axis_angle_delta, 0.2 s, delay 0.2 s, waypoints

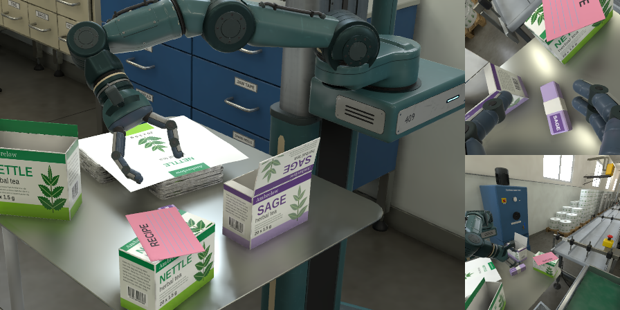R 26 -558 129, 78 -3 -63, -38 -81 -44, 58, tips 0 -37 122, 10 35 123, -10 36 123. Camera 870 -1244 666, -63 64 -43, 70 71 3

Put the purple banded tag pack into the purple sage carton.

position: -1.4 2.3 -0.7; rotation: -0.64 0.51 0.57 26.0; gripper: 5.8; thumb: 0.0 0.0 0.0; index: 0.0 0.0 0.0; middle: 0.0 0.0 0.0
